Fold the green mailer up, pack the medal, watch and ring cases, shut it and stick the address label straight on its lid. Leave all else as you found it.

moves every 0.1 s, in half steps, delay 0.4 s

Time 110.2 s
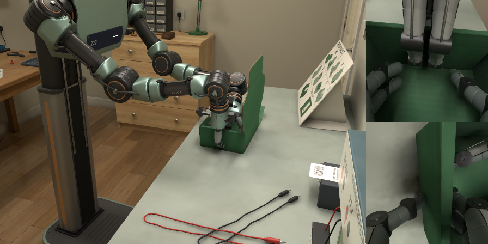C525 R532648524513595527536470588004t500490643i512511646m488511646e448600533 L535649534475559423405501532066t500542646i512459647m488458647e481605619

R493508505 L490522479495496503500m500498500
R493508505502500502500 L490522488m500498500
hold
hold
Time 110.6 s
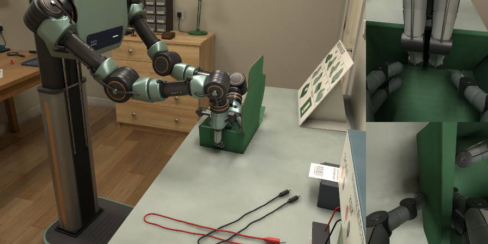C525 R532648524513595527536470588004t500490643i512511646m488511646e448600533 L535649534475559423405501532066t500542646i512459647m488458647e481605619

L491518502505500507500m500499502
Lm500500502
hold
Rt500511495i500489495m500488495 Lm500500502
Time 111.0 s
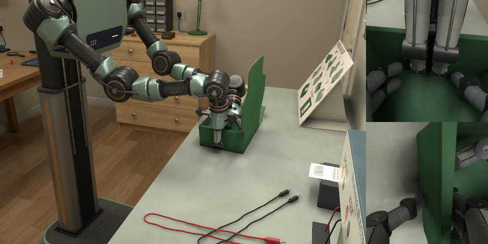C525 R531648524513595527537470588004t500490643i512511646m488511646e448599533 L535649531478557421405504530066t500542646i512459647m488458645e480605618

Rt500502499i500498499m500498499
Rt500499500i500501500m500501500 Lm500501503
Rt500498500i500502500m500502500
Rt500497500i500503500m500503500
Rt500494500i500506500m500507500
Rt500491501i500507500m500507500
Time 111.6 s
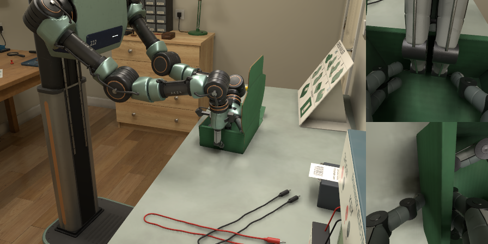C525 R531648524513595527537470588005t500489643i512512646m488512646e448600533 L535649531478557421404504529066t500542646i512459647m488458646e480605618

Rt500491502i500505501 Lm500502501
Rt500495502i500503501
Lm500502501
R502486498i500501500
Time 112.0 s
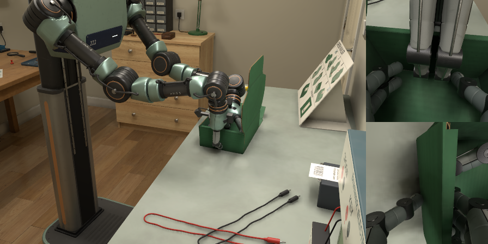C525 R531649525512595527537470588015t500484643i512516646m488517646e448600533 L535649531478557421404504529066t500542646i512459647m488458647e480605618

R504454499500500502500 L490520500m500502501
R506426499t500502499i500499499
R504418499498498502500t500506498i500495499m500497499
R502428500499508504500t500501500i500500501m500500501 Lm500503501
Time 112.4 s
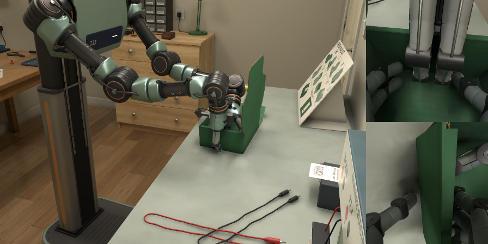C525 R531649525512595527537470588026t500478645i512520647m488520646e448600533 L535649531478557421404504529066t500542646i512459647m488458647e480605618

R502450502504532509500t500506498i500496499m500496499
R503474505509554516500t500499501i500499501m500500501
R505490505510570521500t500502499i500497499m500498499
R505498505509582523500t500507498i500493498m500494498
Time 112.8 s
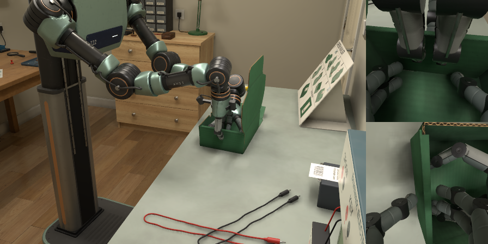C525 R532636525512596526537471589023t500480645i512519646m488520646e451596533 L535649531478557421404504529066t500542646i512459647m488458647e480605618

R503500503509586523500t500499501i500499500m500500501
R502500502509584523500t500503499i500496499m500497499
R503500503509584524500t500496502i500502501m500503501 L490520500m500503501
R503500505509584524500t500503499i500498499m500497499
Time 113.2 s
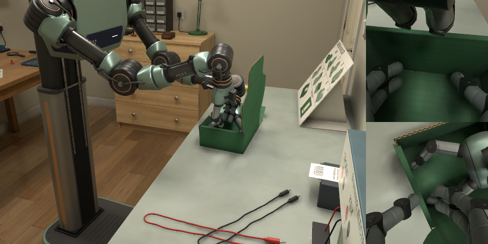C525 R533629526511596527574474562018t500482644i512517646m488518646e453594534 L535649531478557421404504529066t500542646i512459647m488458647e480605618

R503498505507586524500t500498501i500502501m500501501 Lm500504501
R502500502506572520500t500502500i500499500m500499500
R502500500504540509500t500508497i500494498m500494498
Rt500499501i500501501m500501501
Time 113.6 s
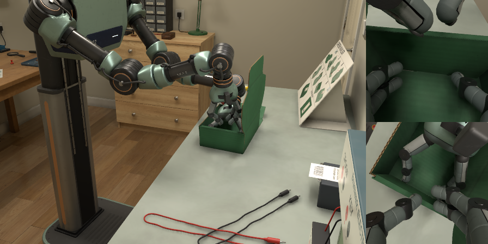C525 R533629527511596526598486511013t500485644i512513645m488516645e453593534 L535649531478557421404504529066t500542646i512459647m488458647e480605618

Rt500503499i500497499m500497499
Rt500495503i500504502m500502502
Ri500503501m500501501
Rt500497501
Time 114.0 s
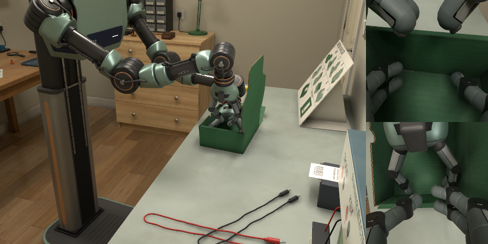C525 R534628528511596525592499461007t500488643i512511645m488513645e454593535 L535649531478557421404504529066t500542646i512459647m488459647e480605618

Rt500499500
hold
hold
R501510494500500502500
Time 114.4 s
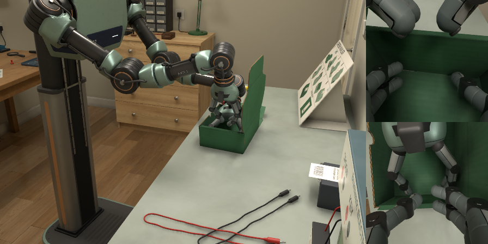C525 R534628528511596525592499462014t500484645i512515646m488515647e454593535 L535649531478557421404504529066t500542646i512459647m488459647e480605618

R502518490497500503500 Lm500504500
R502522490495500503500
R502520492 L490518500
R501516496498500502500 L490512498m500505501
R498518498m500503502 L491506494
R496518499 L492500490503502507500t500501500
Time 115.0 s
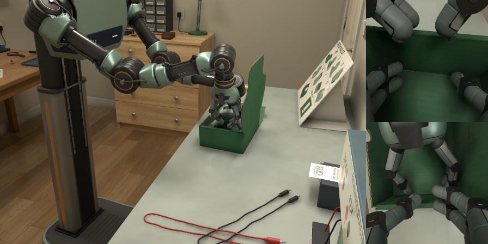C525 R534631527510596524592500462014t500484645i512515646m488515647e454592534 L535649531478557421404504529066t500542646i512459647m488458646e480605618

R494520499m500506504 L490496488
R494526501m500508504 L492496490
R491534502m500509505 L493496492501502504500
R491542502m500512506
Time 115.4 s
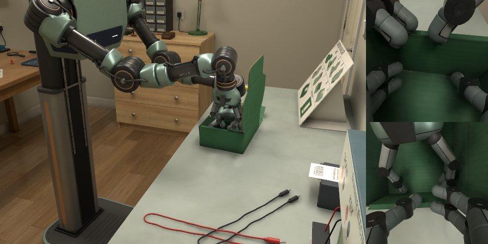C525 R535632526510597522592499462011t500484645i512515646m488510644e454592534 L535649531477557421404503529066t500542646i512459647m488459646e481604617

R489546502m500514508 Lm500502500
R487546503 Lm500501500
Rm500518511
Rm500520512 Lm500499500
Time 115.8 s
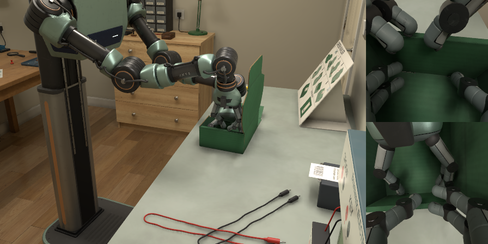C525 R536633526511597521592498462010t500484645i512515646m488508641e454592534 L534649530476558422405501530065t500542646i512458646m488461647e481603617

Rm500522512 Li500502500
Rm500524513 Lt500502500
R487552503 Lm500498500
R487558503m500525512 Li500503500
R485564503m500526512 Lm500498500
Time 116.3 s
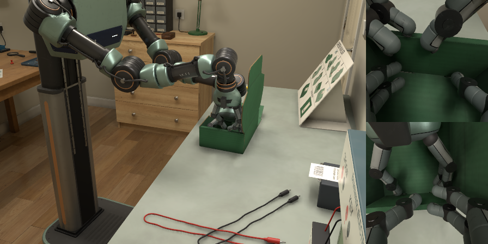C525 R536633526512597520592497462010t500484645i512515646m488507641e454592534 L534649530475558422405500530065t500542646i512458647m488461647e482603617

R485570503m500528512
Li500504500
L500500492
hold
R481566504
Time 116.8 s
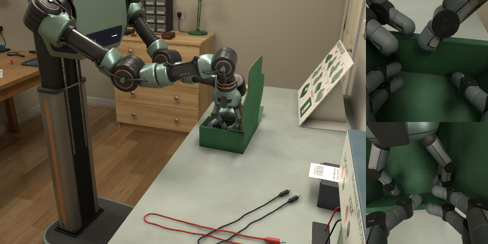C525 R537633526513597519592496462009t500484645i512515646m488505640e455591534 L533648530475558422405500530067t500542645i512458646m488460647e482603617

R481564504m500530514 Li500504501
R479554504m500531514 L499506494
R479542504m500531513 L499512494500500500500i500505500
R481530502m500531513 L497518495500498500500t500499500
R487520501507498506500m500530512 L497522497
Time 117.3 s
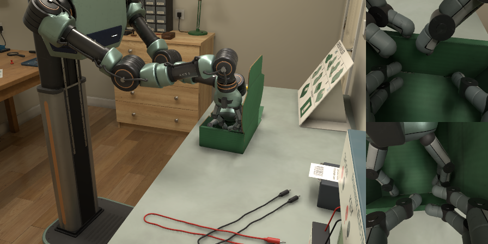C525 R537634526512597519592496462008t500484645i512515646m488505638e455591534 L534648530475558422405500530067t500543645i512458646m488459647e482603617

R492512500m500529511 L497522497i500502500m500498500
R496506499 Lt500499500
R502498500
R503492503 Li500501500
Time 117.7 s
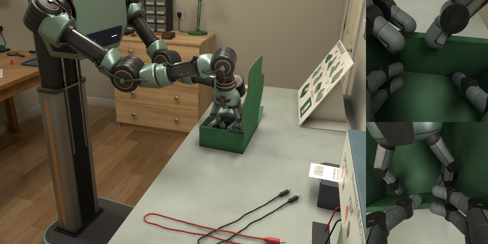C525 R535633526511597520592498462012t500484645i512515646m488511643e454592535 L534649530477557421404502529066t500543645i512460647m488460647e481604617

R503496503m500516503 Lt500498500
Rm500505500 Li500499500m500496501
Rm500499500 Lm500495501
Rm500495499 Li500498501
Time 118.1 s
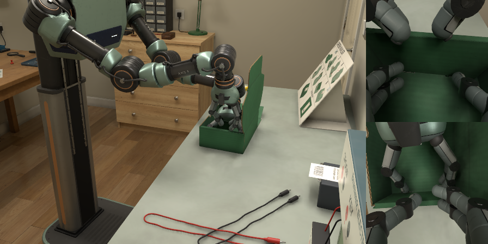C525 R534630526509597522593500462020t500484645i512515646m488527651e454592534 L534649530477556421405503530065t500543645i512461646m488461646e481604617

Rm500490498 Lt500497501i500497501m500494502
Rm500487497
Rm500486496 Li500497501m500493502
Rm500489496 Li500497501
Rm500493497 Lt500498500i500497501
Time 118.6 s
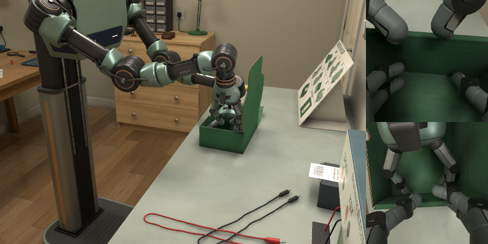C525 R534630527509597522593500463023t500484645i512515646m488535652e455591534 L534649530477556421405503530064t500543645i512462646m488461646e481604617

Rm500496499 Li500496500m500492501
hold
hold
R502514498 Lt500499499m500491501
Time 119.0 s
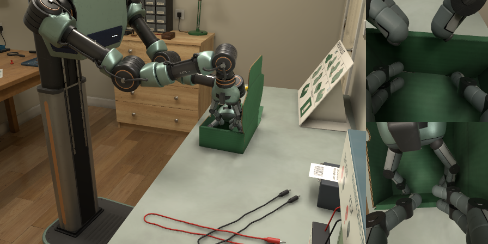C525 R534630527509597523593500463016t500484645i512515646m488519648e455591534 L534649530477557421405503530064t500542646i512461647m488461646e481604617

R502526498 Li500501500
R500522498 L495514497m500490501
R496522499 L495508497
R496524499m500503502 L495502495503498507500i500502500m500490501
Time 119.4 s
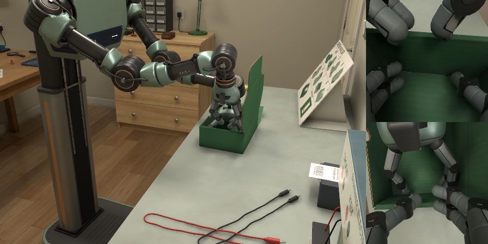C525 R534630527509597523593500463014t500484645i512515646m488515647e455591534 L534649530477557421405503530066t500542646i512457647m488461646e480604617

R494526499 L495496493t500501500
R492532500m500505504
R492538500m500507505
R489544502m500509506 L497498493t500502501m500497500
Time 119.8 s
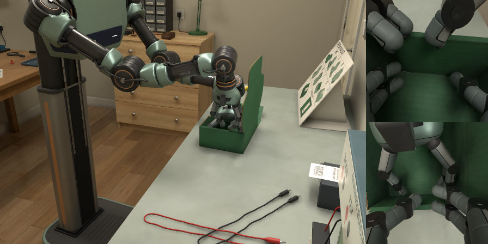C525 R535632527510597522593499463012t500484645i512515646m488512644e455591535 L534649530477557421404502529065t500540645i512457647m488460647e480605617

R487548501m500511507 Lm500499500
R485548501m500513509 Lt500503501
Rm500514510 Lm500502500
Rm500516510 Lm500503500
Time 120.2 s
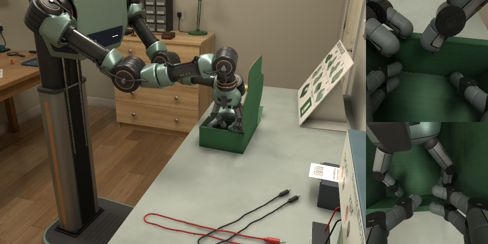C525 R536633527511597521593498463011t500484645i512515646m488509642e455592535 L533649530477557421404501529067t500540645i512459647m488454647e480605617

Rm500518511 Lt500504500m500504500
Rm500519512 Lm500505499
R484552500m500521512 Lm500505499
R485558501m500522512
R484564500m500523512 Lt500504500m500501500
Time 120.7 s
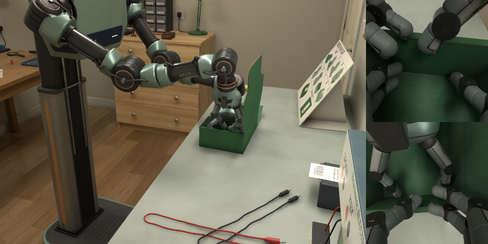C525 R537633527512597520593497463010t500484645i512515646m488508640e455592535 L533649530477557421404501529067t500541646i512459647m488453647e480604617

R483568502m500524512
R481570502m500525512
Rm500526512
Rm500527513
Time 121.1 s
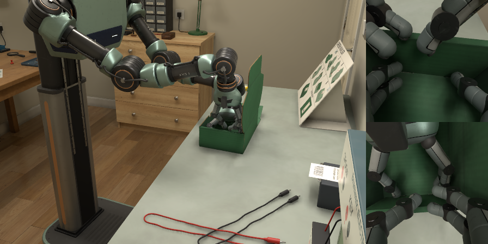C525 R537633527512597520593496463009t500484645i512515646m488507641e455591535 L533648530477557421404501529066t500542645i512459647m488459646e480604617

Rm500527513
R479562502 L501500494
R479538502508500508500m500528513 L503498503
R482508500510500508500t500498500i500502500m500531512 L506498510
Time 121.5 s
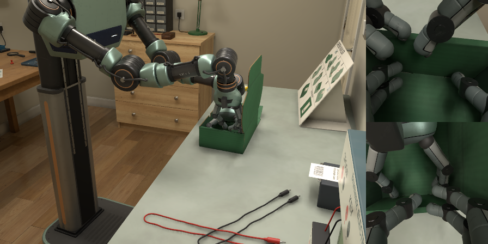C525 R537634526513597520593495463009t500484645i512515646m488506640e455591535 L533648530477557421404500529067t500543645i512459647m488459646e480604617

R484482497513500505500m500530511 L506498510t500499500
R486464491515500499500t500495500i500504500m500531507 Lt500498500
R478464479522500493500t500489500i500511500m500531500 Lt500497500
R468472468531500490500t500497500i500503500m500494497 Lt500498500
R461482463533500489500t500492500i500509500m500490496
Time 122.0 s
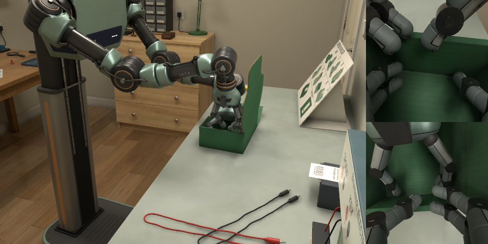C525 R535632527510597523593499463015t500483645i512516646m488515647e454592534 L534648532477557421404500529069t500545645i512459647m488459646e480606618

R465486466531500488500t500486500i500514500m500494496
R478492479520498492500t500485500i500515500m500503497
hold
hold
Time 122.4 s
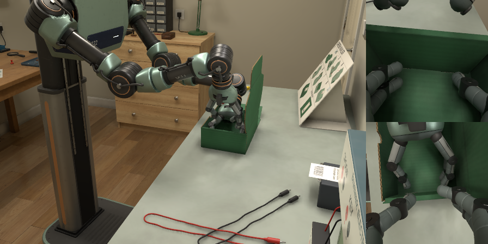C525 R531626523514592536593501463040t500476645i512522647m488543651e451595527 L535648532476557421404500529067t500543645i512459647m488459646e480606618

hold
hold
hold
R496496501
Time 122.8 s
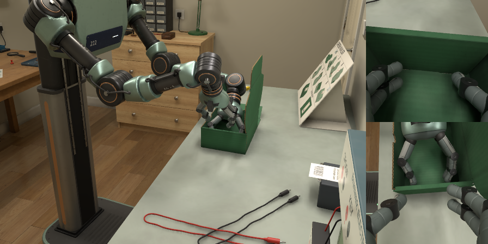C525 R527624518519585550593501464058t500462645i512536647m488537647e446598520 L534648531477557421404500529067t500542645i512459647m488459646e480606618

R495496503
hold
hold
hold
